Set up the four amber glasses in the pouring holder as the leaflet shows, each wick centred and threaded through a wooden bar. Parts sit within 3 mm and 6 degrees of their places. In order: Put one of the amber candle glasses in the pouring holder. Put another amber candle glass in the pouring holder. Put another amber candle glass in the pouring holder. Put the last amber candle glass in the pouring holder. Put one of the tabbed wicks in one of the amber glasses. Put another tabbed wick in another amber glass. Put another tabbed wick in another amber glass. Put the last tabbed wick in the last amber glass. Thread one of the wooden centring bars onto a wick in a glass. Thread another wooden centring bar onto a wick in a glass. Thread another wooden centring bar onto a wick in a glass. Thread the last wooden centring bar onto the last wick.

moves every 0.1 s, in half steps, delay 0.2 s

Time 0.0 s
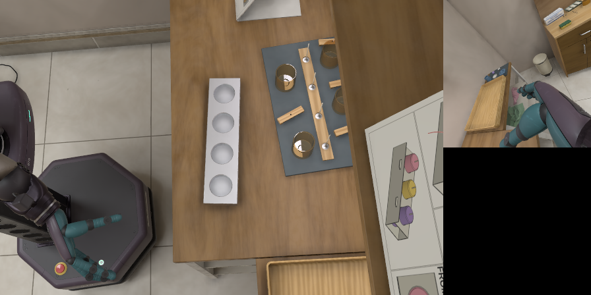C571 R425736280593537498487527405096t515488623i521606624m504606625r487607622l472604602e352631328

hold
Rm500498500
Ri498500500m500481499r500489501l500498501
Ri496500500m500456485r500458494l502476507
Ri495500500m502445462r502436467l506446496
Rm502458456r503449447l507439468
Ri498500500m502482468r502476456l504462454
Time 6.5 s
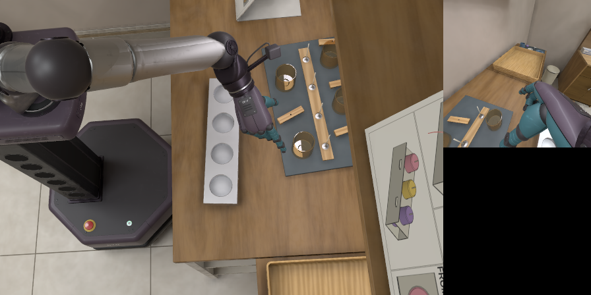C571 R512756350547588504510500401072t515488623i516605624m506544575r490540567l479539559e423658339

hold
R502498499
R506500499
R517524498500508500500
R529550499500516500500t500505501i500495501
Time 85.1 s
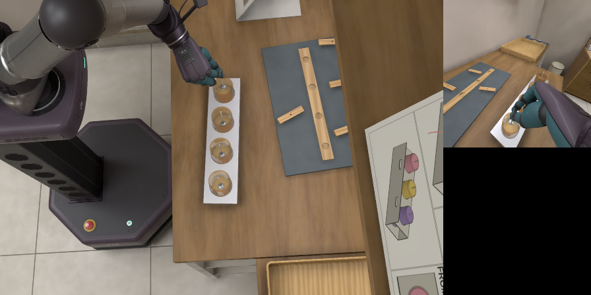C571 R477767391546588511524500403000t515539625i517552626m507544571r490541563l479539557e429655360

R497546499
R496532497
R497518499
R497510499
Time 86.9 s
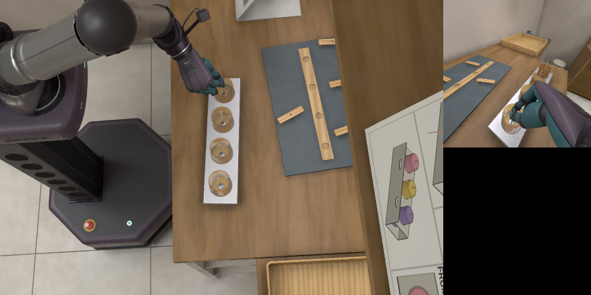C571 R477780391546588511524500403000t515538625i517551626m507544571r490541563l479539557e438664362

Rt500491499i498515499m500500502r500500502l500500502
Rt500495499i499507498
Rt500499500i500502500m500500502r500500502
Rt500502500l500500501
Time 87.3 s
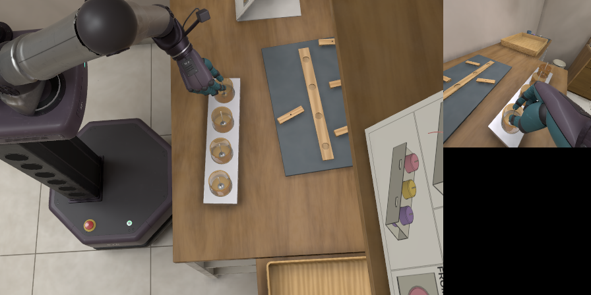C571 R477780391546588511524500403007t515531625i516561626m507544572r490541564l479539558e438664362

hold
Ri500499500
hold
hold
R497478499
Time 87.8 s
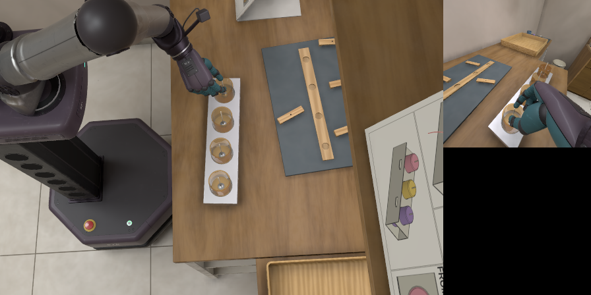C571 R477780391546588511524500403008t515531624i516563626m507544574r490541566l479539559e438664362

R501460497e475472486
R512454489500498500500
R530464480500496500500t500495500i499505500
R558486464500492500500t500493500i499506500
R584504453500486500500t500494500
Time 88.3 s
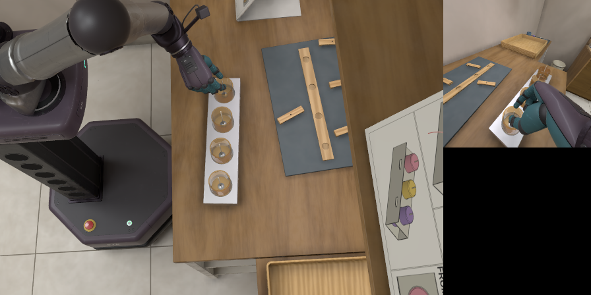C571 R478776391546588511524500403008t515531624i516563626m507544574r490541566l479539559e436661361

R601520442500480500500
R607530437500476500500
R609538436500476500500e516540447
R610542438500476500500
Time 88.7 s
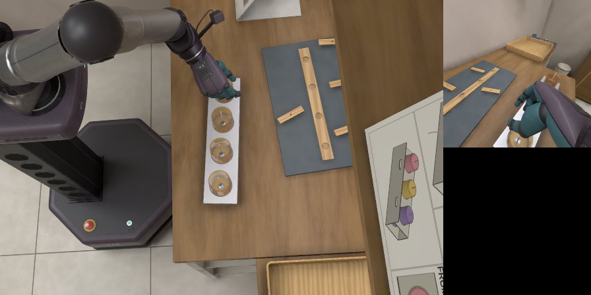C571 R491776384545588515531500405017t515524624i515569626m507544574r490541566l479539559e434662354

R605546442502478499500
R595546449501480497500
R578542463
R555536476499492498500
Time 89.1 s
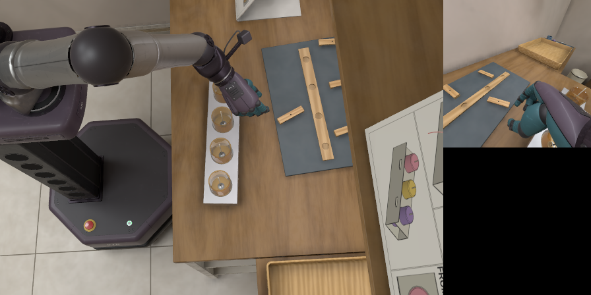C571 R506782376542589520542500409017t515524624i515569626m507544574r490541566l479539559e437668348

R532524488
R515514495
hold
hold
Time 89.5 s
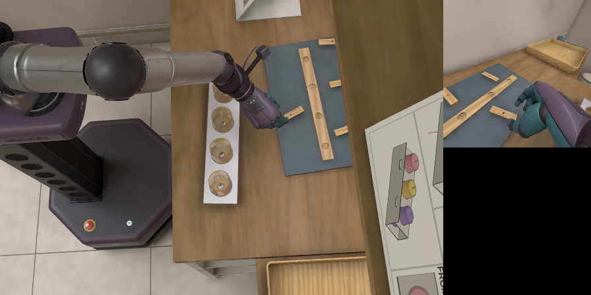C571 R516788371541588522547500412017t515524624i515569626m507544574r490541566l479539559e440674346

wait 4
R498496501
hold
hold
hold
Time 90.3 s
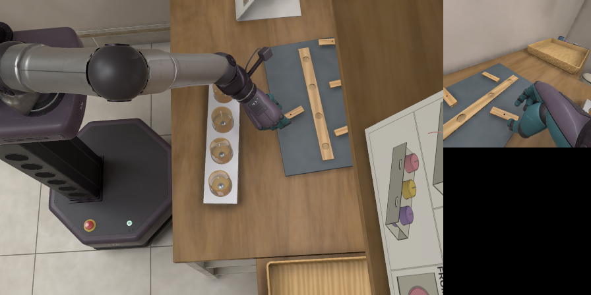C571 R517789371542588522547500412017t515524624i515569626m507544574r490541566l479539559e441675346

hold
R506512504t500501500i500499500
R513528507
R519542511
R519544511
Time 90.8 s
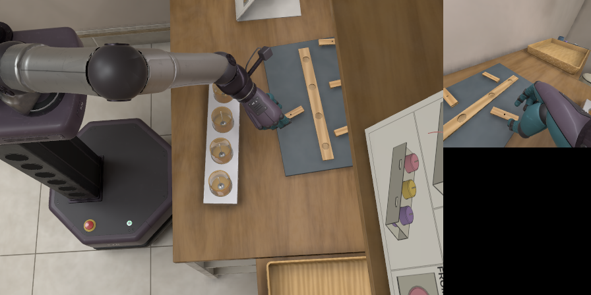C571 R517788371542588522547500412017t515524624i515569626m507544574r490541566l479539559e441675346

R516538510
R512530505
R506518504
hold
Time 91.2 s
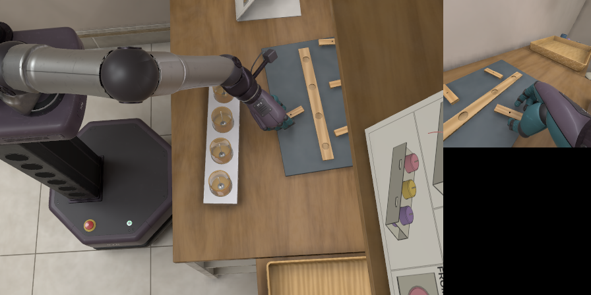C571 R521795373542588522547500412016t515525624i515568626m507544574r490541566l479539559e445681347

hold
hold
Rt500505500i500493500
hold
Rt500505500i501492500
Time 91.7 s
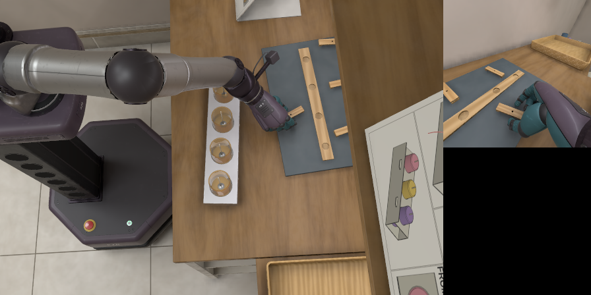C571 R522797373542588522547500412016t515525624i515568626m507544574r490541566l479539559e446683348

Rt500505500i501492500
Ri501493500
Rt500502499i501495498
R498502501t500507498i501492497m500500498r500500499l500500499
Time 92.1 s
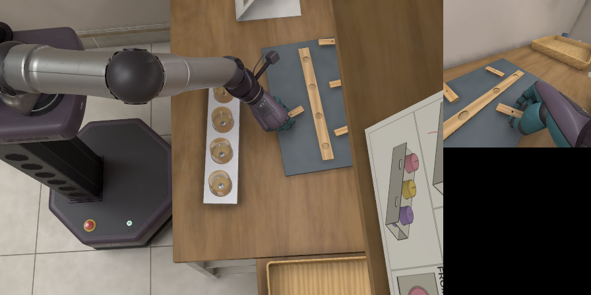C571 R522797373542588522547500412008t515530625i516561626m507544574r490541566l479539559e446683348

Rt500510497i501490496m500500497r500500497l501500497
Rt500509498i501491497m500500497
Rt500510498i501490497m500500497r500500497
Rm500500497r500500497l500500498
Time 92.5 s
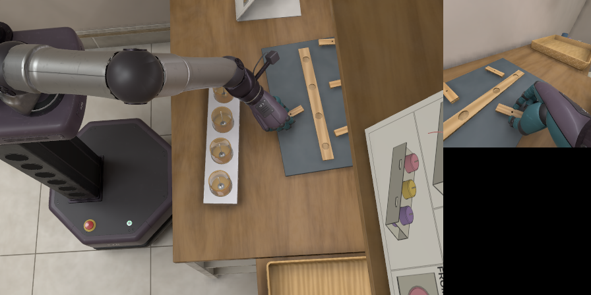C571 R522797374542588522547500412006t516530624i516559626m507544572r490541564l479539558e446683348

hold
Ri502490497m500500497r500500497l500500498
Rm500500497r500500497l500501498
hold
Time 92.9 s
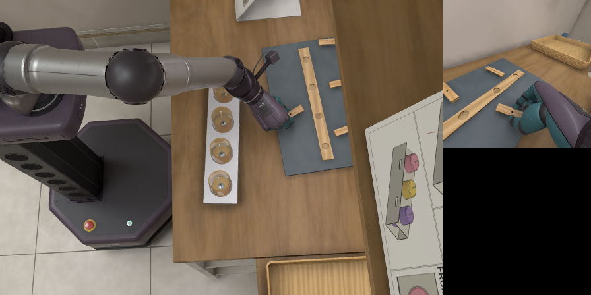C571 R522797374542588522547500412006t516531625i516559626m507544569r490540561l479539555e446683348

R493488495500502500500m500500497r499501498l500501498
R485468488500504500500e482474487
R465444471500508500500t501508498i501491497m500500497l500501498
R441428449500516500500t501505498i500494498m500500499r500501499l500501500
